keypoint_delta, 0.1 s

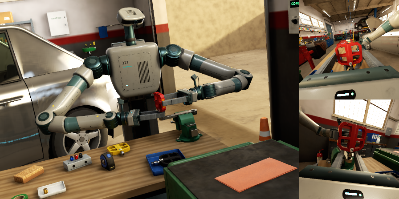R 5 437 1558, 100 -2 -7, -7 0 -100, 39. L 3 374 1557, -95 0 -32, -32 0 95, 99. Base. Camera 1398, -3 22 97, 99 13 0

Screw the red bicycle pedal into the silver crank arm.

R502499456470502585513502590 L499500500503500491496500510 B500500500
